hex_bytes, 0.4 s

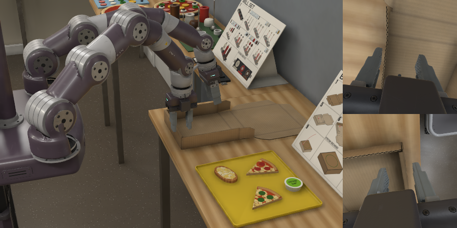R 26 881 1499, 0 100 -1, -95 0 -33, 44. L 150 873 1690, 22 98 -3, 28 -9 -96, 60. Base. Camera 1896, 0 49 87, 100 1 0

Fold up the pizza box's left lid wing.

A1E4E07AF9688720C173681080480E80C8168005D7800800800
